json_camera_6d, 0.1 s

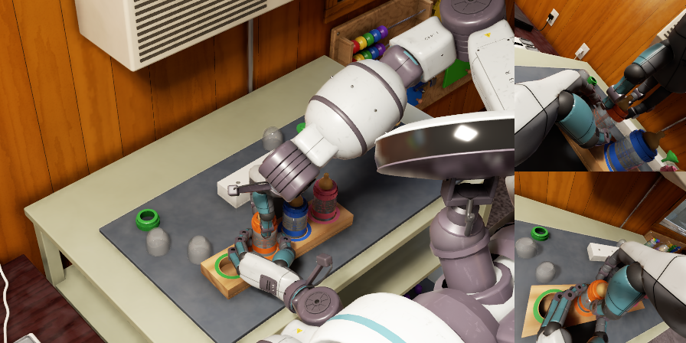R 12 95 1635, -3 76 65, -14 -64 75, 42, tips 20 25 153, 30 87 155, 5 88 154. L 14 140 1662, 3 -47 88, 100 3 -2, 45, tips 22 -24 153, 30 -89 155, 6 -89 155. Base. Camera 1269, 1 -76 -66
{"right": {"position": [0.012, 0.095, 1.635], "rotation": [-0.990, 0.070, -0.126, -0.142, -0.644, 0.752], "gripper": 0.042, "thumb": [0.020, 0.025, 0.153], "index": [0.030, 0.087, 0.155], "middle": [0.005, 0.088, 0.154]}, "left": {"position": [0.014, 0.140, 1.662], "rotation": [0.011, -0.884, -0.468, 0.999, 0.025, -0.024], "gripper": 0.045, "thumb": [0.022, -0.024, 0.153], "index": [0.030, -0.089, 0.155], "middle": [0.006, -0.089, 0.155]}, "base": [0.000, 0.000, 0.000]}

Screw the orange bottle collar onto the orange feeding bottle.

{"right": {"position": [0.012, 0.096, 1.637], "rotation": [-0.943, -0.226, 0.244, 0.333, -0.618, 0.712], "gripper": 0.027, "thumb": [0.024, 0.059, 0.144], "index": [0.029, 0.065, 0.149], "middle": [0.007, 0.076, 0.151]}, "left": {"position": [0.014, 0.140, 1.662], "rotation": [0.009, -0.883, -0.469, 0.999, 0.025, -0.027], "gripper": 0.030, "thumb": [0.026, -0.057, 0.145], "index": [0.029, -0.067, 0.149], "middle": [0.006, -0.077, 0.151]}, "base": [0.000, 0.000, 0.000]}
